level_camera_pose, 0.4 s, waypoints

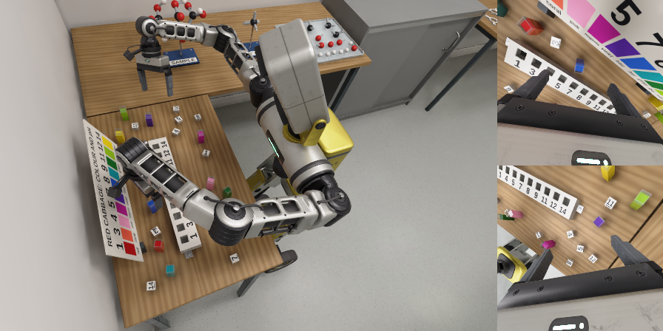R -233 787 791, 10 90 -43, -86 30 42, 110. L -202 816 393, 0 100 0, -71 0 71, 110. Base. Camera 950, 11 84 53, 99 -13 0
R442697448510590457414530542110 L450704348500600500429500571110 B500500500

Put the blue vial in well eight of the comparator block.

R437696439512595471437530571110
